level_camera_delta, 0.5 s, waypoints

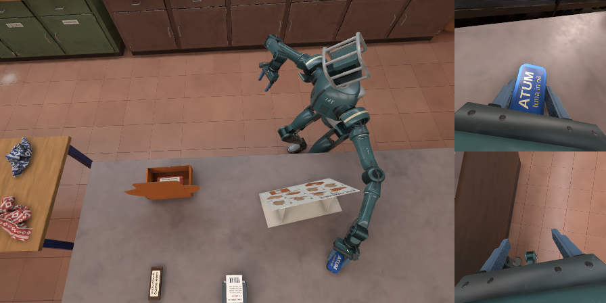R 174 1263 1041, -38 91 -16, -38 0 92, 85. L 488 1396 21, -36 73 -58, -85 -1 52, 58. Base. Camera 1414, -4 91 42, 100 4 0

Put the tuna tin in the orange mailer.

R500500500 L519476512502497500490 B500500500
